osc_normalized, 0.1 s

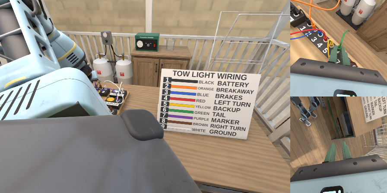R 421 -347 1112, 10 58 -81, 57 63 52, 21. L 108 807 964, 6 70 -71, 100 -7 2, 11. Base. Head 63 39. Camera 136 76 1359, 35 69 -63, 89 -45 0

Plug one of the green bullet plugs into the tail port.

[0.000, 0.000, 0.000, 0.000, 0.000, 0.000, 0.62, 0.000, 0.000, 0.000, 0.000, 0.000, 0.000, 1.00, 0.000, 0.000, 0.000, 0.000, 0.000]
